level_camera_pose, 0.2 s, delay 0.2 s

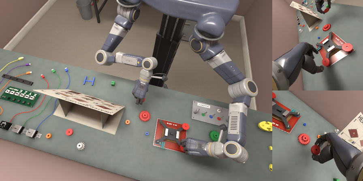R 61 817 376, 0 100 1, -40 1 -92, 35, tips 15 20 124, 24 70 125, 6 70 125, -10 41 58, -21 41 52. L 302 807 104, 0 100 0, 95 0 -30, 35, tips 14 -13 124, 15 -81 125, 6 -44 74, -10 -40 66, -21 -39 59. Base. Camera 921, 3 88 47, 100 -3 0
R515704344500600501460501408035t500500500i500500500m500500500r500500500l500500500 L575702276500600500595500470035t500500500i500500500m500500500r500500500l500500500 B500500500

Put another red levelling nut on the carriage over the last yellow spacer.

R532704327500600500451500413020t502519496i499491498m500491497r499501499l500501499 Ll501500500
